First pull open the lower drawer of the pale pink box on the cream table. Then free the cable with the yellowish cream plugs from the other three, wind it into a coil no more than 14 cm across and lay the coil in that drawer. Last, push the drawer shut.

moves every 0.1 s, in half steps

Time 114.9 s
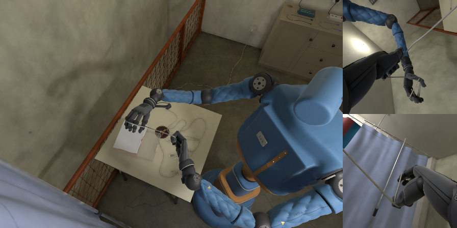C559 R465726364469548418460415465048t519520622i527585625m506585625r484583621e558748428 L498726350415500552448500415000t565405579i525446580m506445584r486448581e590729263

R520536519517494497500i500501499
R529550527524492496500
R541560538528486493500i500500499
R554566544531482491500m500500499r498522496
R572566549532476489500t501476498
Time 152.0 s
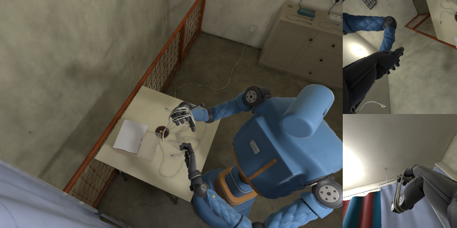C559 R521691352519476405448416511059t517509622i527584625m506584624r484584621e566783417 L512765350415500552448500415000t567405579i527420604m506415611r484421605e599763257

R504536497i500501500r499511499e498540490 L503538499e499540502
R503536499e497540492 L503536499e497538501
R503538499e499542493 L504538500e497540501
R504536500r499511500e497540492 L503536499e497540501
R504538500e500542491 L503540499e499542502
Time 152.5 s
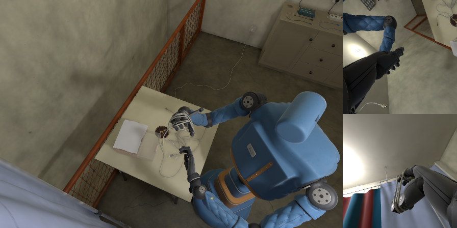C559 R521703352519476405448416511059t517509622i527584625m506584624r484585621e566794416 L512777350415500552448500415000t567405579i527420604m506415611r484421605e599774257

R504538500t502489498e499542493 L503538499e499542502
R504538497e498542495 L504536500e498540499
R504536497e496540494 L504534500e496540498
R503540499m500500501e500542491 L504540497e498542499
R504536500e496540494 L504538497e498540499
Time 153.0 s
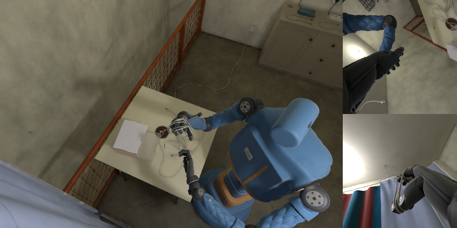C559 R521714352519476405447416511059t517508621i527584625m506584625r484584622e566806415 L512789350415500552448500415000t567405579i527420604m506415611r484421605e599786256

R505538498r499510498e498542495 L503538499e497542501
R504538497e496542494 L503538499e497542501
R503538499e496542494 L503538499e496542498
R503538499e496542494 L503538499e496542498
R504538500m500500499r499512499e496542494 L504538500e496542498
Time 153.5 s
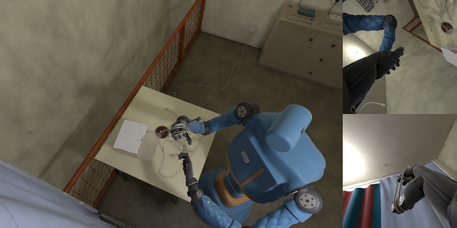C559 R521725351519476405447416511059t517508621i527584625m506584625r484583621e565818414 L512800350415500552448500415000t567405579i527420604m506415611r484421605e598797256

R504540500e499544493 L504540500e498544499
R503538499e496542494 L503538499e496542498
R503540499e496542494 L503540499e496542498
R504540500r499512499e498544495 L503540499e496542498
R505538498e495542496 L503536499e495540497
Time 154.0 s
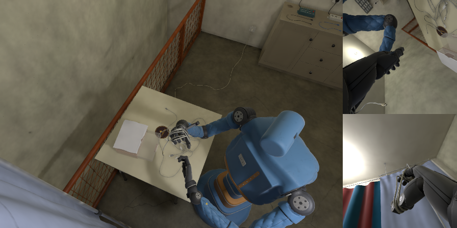C559 R521737352519476405448416511059t517508621i527584625m506584624r484584621e565830413 L512811350415500552448500415000t567405579i527420604m506415611r484421605e597808255

R504538497e496542494 L503538499e495542497
R503538499r499512499e496542494 L503540499e496544498
R503538499i500501501e495542496 L504538500e495542497
R503538499e495542496 L504538500e495542497
R504536500r499512498e493542496 L503536499e493540496
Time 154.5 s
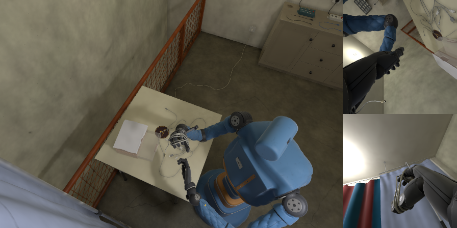C559 R521748352519476405448416511059t517508621i527585625m506584624r484584621e564842412 L512823350415500552448500415000t567405579i527420604m506415611r484421605e596820253

R504536500e494544495 L503538499e493540496
R503538499m500501501e494544495 L503538499e493542496
R504538497i500500499r499513499e495544496 L503538499e493542496
R505538498e495544496 L503538499e494540495
R504534500i500499499e493542496 L503534499e492538494
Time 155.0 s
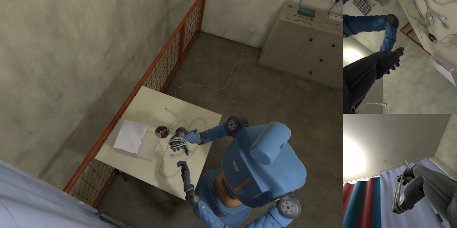C559 R521759351519476405447416511059t517509621i527584625m506585625r484584621e563854412 L512834350415500552448500415000t567405579i527420604m506415611r484421605e594831252

R504530500e487538498 L504530500e490536493
R504524500m500499499e484534501 L504524500e488530492
R504516500e490524497 L503516499e492522494
R504508500i500501500e496514494 L503508499e496512498
R504504500e499508493 L504502500e497506501
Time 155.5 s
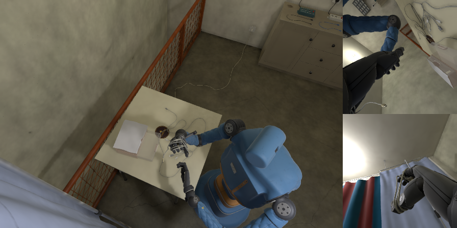C559 R521765352519476405448416511058t517509621i527583624m506584624r484584621e561862412 L512839350415500552448500415000t567405579i527420604m506415611r484421605e592837249

R504502500e501504494 Le499504502
hold
Rt503489499i500501500
hold
Ri500502500
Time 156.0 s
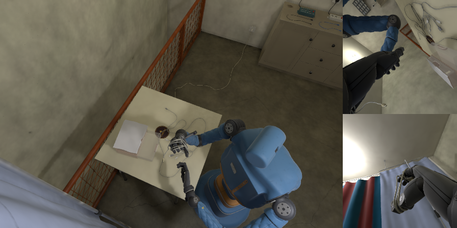C559 R521765352519476405448416511059t517508621i527584625m506584624r484584621e561862412 L512839350415500552448500415000t567405579i527420604m506415611r484421605e592837249

hold
hold
hold
R492502516505500503500m500500501
R478508536510500503500
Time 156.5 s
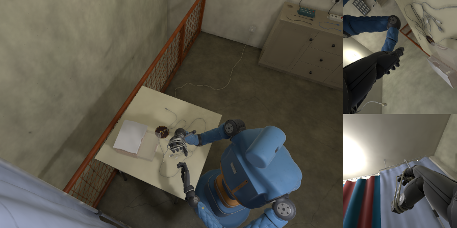C559 R519766354519479404448415509059t517509621i527585625m506584625r484585621e561862412 L512839350415500552448500415000t567405579i527420604m506415611r484421605e592837249

R464514556515500505500r499511498
R456520567520500505500i500500501
R452522575520502505500
R452522575520502505500
R454526571522500506500
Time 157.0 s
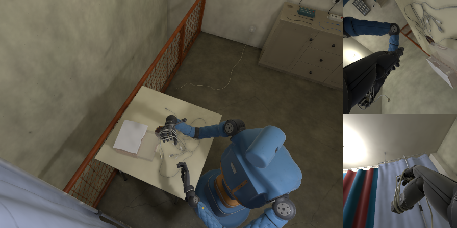C559 R506773373519497402452412494059t517508621i527585626m506584625r484584621e557856424 L512839350415500552448500415000t567405579i527420604m506415611r484421605e592837249

R455532569522500506500m500500499r499512499
R459542565523502507500i500499499
R464550560523504507500
R468556556523504507500
R471564550524504505500
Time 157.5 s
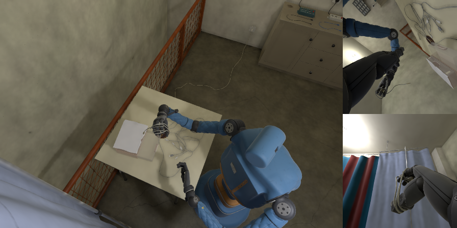C559 R495788390516518403457413476058t517509621i527583625m506584624r484584621e554849434 L512839350415500552448500415000t567405579i527420604m506415611r484421605e592837249

R474570545524506505500
R478574540524506505500i500501500
R482574538524504505500m500501500
R479574539523504507500
R479574539523504507500
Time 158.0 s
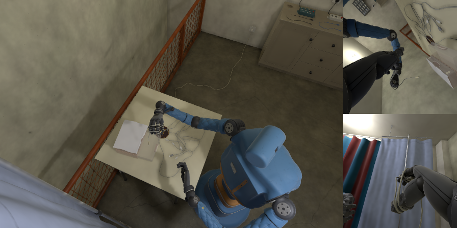C559 R488810402510539409460417460059t517509621i527584625m506585624r484584621e556846441 L512839350415500552448500415000t567405579i527420604m506415611r484421605e592837249

R481574540524506505500
R482572538524506505500i500501500
R481568535522504506500
R487552527518504504500
R493534519514502503500t504489499
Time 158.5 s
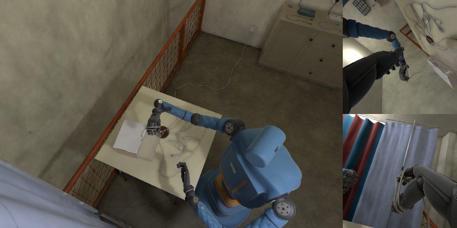C559 R482828412504556417461424447059t517509621i527584625m506585624r484584621e556843446 L512839350415500552448500415000t567405579i527420604m506415611r484421605e592837249

R498516508
Rm500500501r499512500
hold
R503496499
Rm500499500
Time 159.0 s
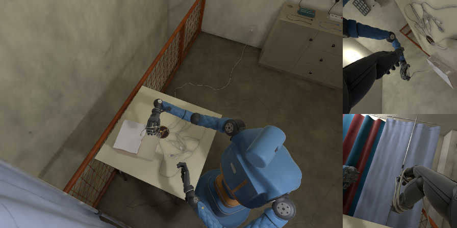C559 R482830413504557418462425446059t518509622i527584625m506585625r484585622e556842446 L512839350415500552448500415000t567405579i527420604m506415611r484421605e592837249

Rt502489499r499510498
hold
hold
Rm500499499
hold
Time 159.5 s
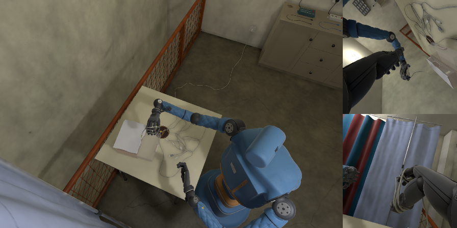C559 R482830413504558418462425446059t517508622i527584625m506584625r484584621e556842446 L512839350415500552448500415000t567405579i527420604m506415611r484421605e592837249

hold
hold
Rt501490498
Rm500501500r499510498
hold
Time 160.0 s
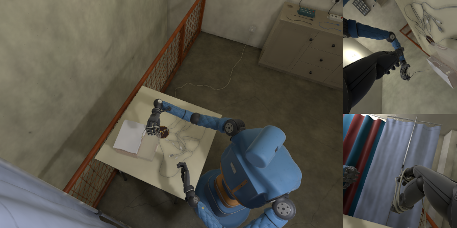C559 R482830413504558418462425446058t517509621i527584625m506584624r484584621e556842446 L512839350415500552448500415000t567405579i527420604m506415611r484421605e592837249

hold
hold
hold
hold
Rr499511499
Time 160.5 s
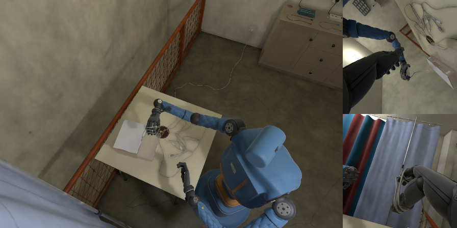C559 R482830413504558418462425446059t517509621i527584625m506584624r484584621e556842446 L512839350415500552448500415000t567405579i527420604m506415611r484421605e592837249

Rm500500501
hold
hold
hold
hold
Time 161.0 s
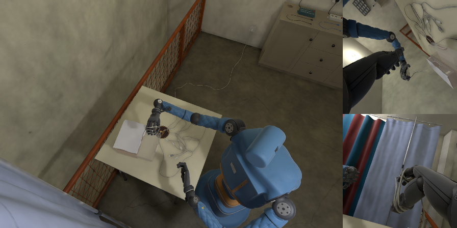C559 R482830413504557418462425446059t517509621i527584625m506584625r484584621e556842446 L512839350415500552448500415000t567405579i527420604m506415611r484421605e592837249

Rr499511500
hold
Rm500500499
hold
hold
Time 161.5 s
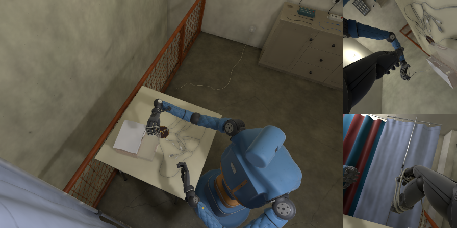C559 R482830413504557418462425446059t517509621i527584625m506584624r484585622e556842446 L512839350415500552448500415000t567405579i527420604m506415611r484421605e592837249

hold
Rt503489499
hold
R505500498504502502500r499509498
R510510503512502503500e511496514
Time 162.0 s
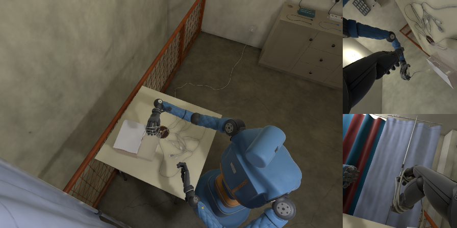C559 R482831413503559420462426444059t517508621i527584625m506584624r484584621e556842447 L512840350415500552448500415000t567405579i527420604m506415611r484421605e592837249

R516520508521502503500
R520528510527502504500
R521532508531500504500
R520532510533500505500m500500501
R522532511533502505500
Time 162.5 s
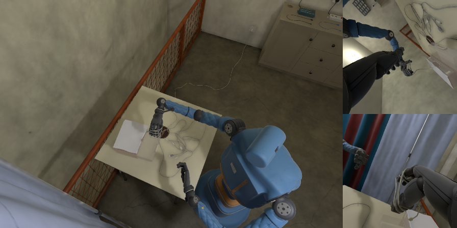C559 R486841417500579439464443426059t517508621i527584625m506585625r484584621e562842453 L512840350415500552448500415000t567405579i527420604m506415611r484421605e592837249

R522532511531502504500
R522532509531502504500
R521534508531502504500r499511499
R521534508531502504500
R522534511532500507500m500499499
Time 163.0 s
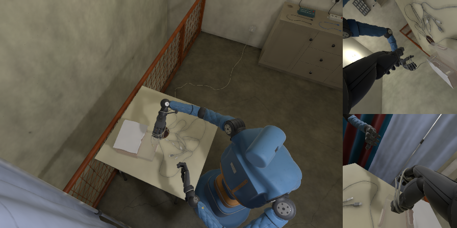C559 R491851420495593465464465413059t517508621i527584625m506585625r484584621e569841459 L512839350415500552448500415000t567405579i527420604m506415611r484421605e592837249

R520530510530500506500t502489498
R517524506525502503500
R512516503517502502500
R508506502
hold
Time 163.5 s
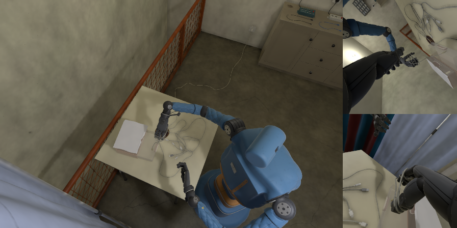C559 R494857422493598481464479409059t517509621i527584625m506584624r484584621e574841462 L512839350415500552448500415000t567405579i527420604m506415611r484421605e592837249

hold
Rr499512500
hold
hold
R501496498m500501500
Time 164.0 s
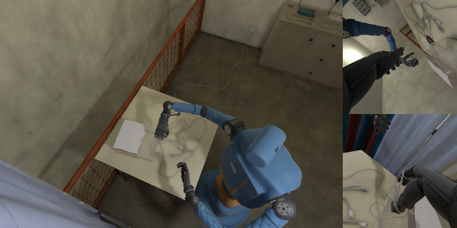C559 R494857422493598480464479409059t517508621i527584625m506584624r484585622e574841462 L512839350415500552448500415000t567405579i527420604m506415611r484421605e592837249

hold
R503496499m500501501r499510498
hold
hold
Rt502490499
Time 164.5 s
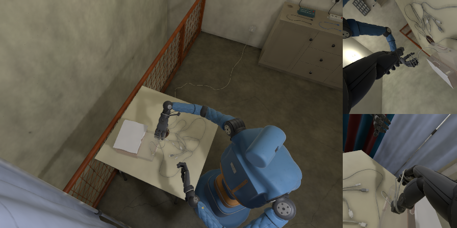C559 R494857422493598480464479409060t517508621i527584625m506585625r484584621e573841462 L512839350415500552448500415000t567405579i527420604m506415611r484421605e592837249

Rm500499500
hold
Rm500499499
hold
hold
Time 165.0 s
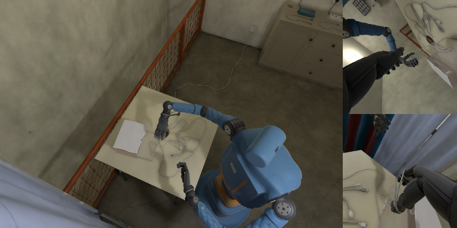C559 R494857422493598480464479409059t517508621i527584625m506584624r484584621e573841462 L512839350415500552448500415000t567405579i527420604m506415611r484421605e592837249

hold
Rr499511498
hold
hold
Rr499512499
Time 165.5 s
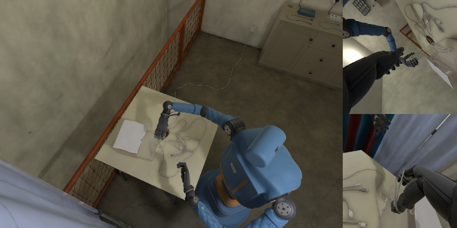C559 R494857422493598480464479409059t517508621i527584625m506584624r484584621e573841462 L512839350415500552448500415000t567405579i527420604m506415611r484421605e592837249

R496496498502498501500
R479496497502496501500i500499500
R463496493503494499500
R457498492504492500500
R455498491504490500500m500500501
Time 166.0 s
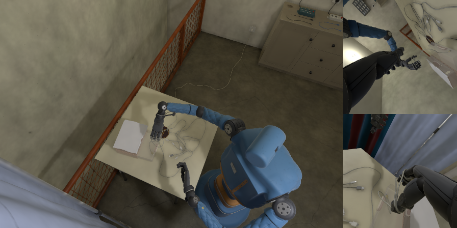C559 R485857421494598483469482407058t517509621i527583625m506584624r484584621e565838459 L512840350415500552448500415000t567405579i527420604m506415611r484421605e592837249

R455496491504492500500
R456496494504492500500
R457496492504492500500i500501500
R457496492504492500500
R460496491503492499500
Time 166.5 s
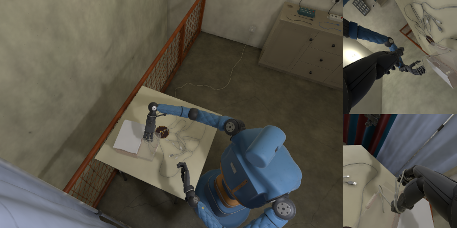C559 R472857420497599486477485404059t517509621i527584625m506584625r484584621e551831450 L512839350415500552448500415000t567405579i527420604m506415611r484421605e592837249

R470496494502494501500m500500499r499512500
R487496496
R501496498502500501500
hold
Rr499510498
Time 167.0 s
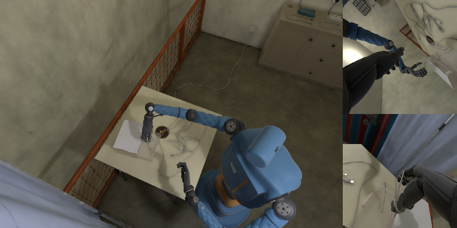C559 R469857419497599487479486403059t517509621i527584625m506584624r484585622e546828446 L512839350415500552448500415000t567405579i527420604m506415611r484421605e592837249

hold
Rr499510498
R503496499
Rr499510499
hold
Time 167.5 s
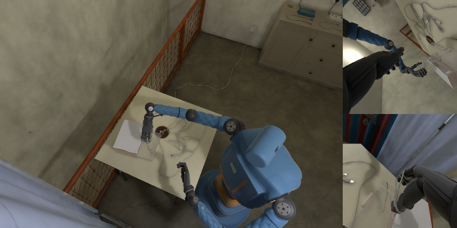C559 R469857419497599487478486403059t517509621i527584625m506584624r484584621e546828446 L512839350415500552448500415000t567405579i527420604m506415611r484421605e592837249

hold
hold
Rm500500501
hold
hold
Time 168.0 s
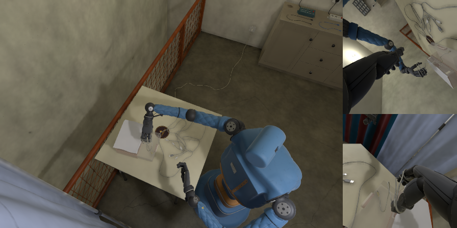C559 R469857419497599487478486403059t517509621i527584625m506585625r484584621e546828446 L512839350415500552448500415000t567405579i527420604m506415611r484421605e592837249

Rt503489499
hold
hold
Rm500499499
hold
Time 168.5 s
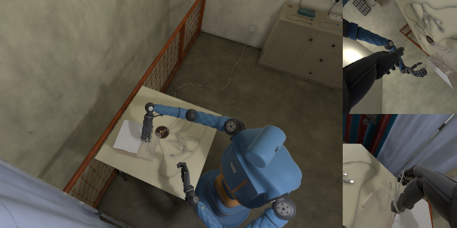C559 R469857419497599487478486403059t517508621i527584625m506584625r484584621e546828446 L512839350415500552448500415000t567405579i527420604m506415611r484421605e592837249

hold
hold
hold
hold
hold
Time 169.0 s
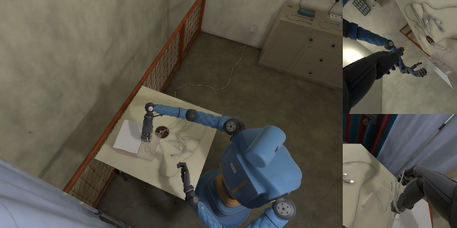C559 R469857419497599487478486403059t517508621i527584625m506584624r484584621e546828446 L512839350415500552448500415000t567405579i527420604m506415611r484421605e592837249

hold
hold
Ri500499500
hold
Rm500501500
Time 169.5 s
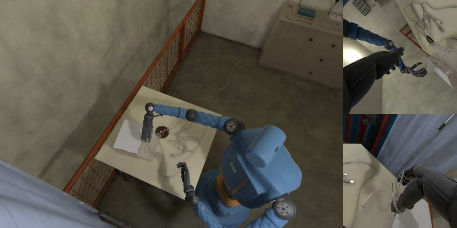C559 R469857419497599487478486403059t517508621i527583625m506584624r484584621e546828446 L512839350415500552448500415000t567405579i527420604m506415611r484421605e592837249

hold
hold
Rt502490499m500500501
Ri500501500
hold
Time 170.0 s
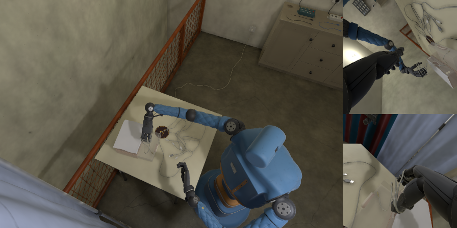C559 R469857419497599487478486403059t517508622i527584625m506585625r484584621e546828446 L512839350415500552448500415000t567405579i527420604m506415611r484421605e592837249

hold
Rr499509498
hold
Rm500500499
hold
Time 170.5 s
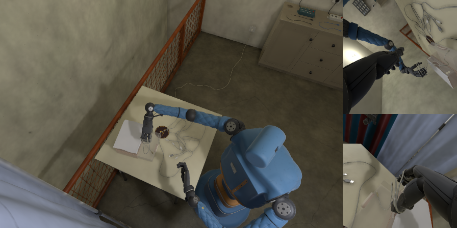C559 R469857419497599487478486403059t517508622i527584625m506584625r484583620e546828446 L512839350415500552448500415000t567405579i527420604m506415611r484421605e592837249

Rr499511500
hold
hold
hold
Rm500499500
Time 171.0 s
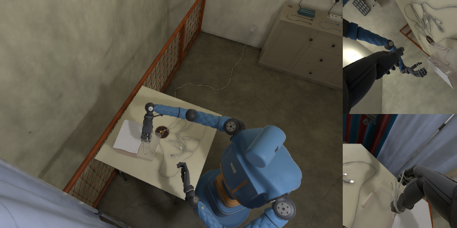C559 R469857419497599487478486403059t517508622i527584625m506584624r484585621e546828446 L512839350415500552448500415000t567405579i527420604m506415611r484421605e592837249

R504498497
R502508492502494501500
R495520487504488500500
R493526483507484499500
R494528481507484499500
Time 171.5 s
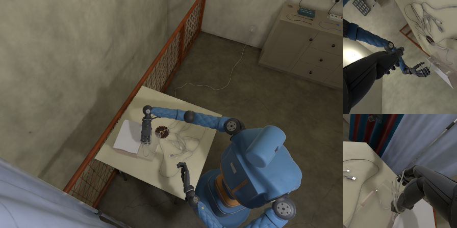C559 R467862417498599489486489402059t517508622i527584625m506584624r484584621e542827442 L512839350415500552448500415000t567405579i527420604m506415611r484421605e592837249

R497528483506486501500r499509499
R498530486506486501500
R499532488506490501500m500500501
R501532489504496500500
R502532492504498500500
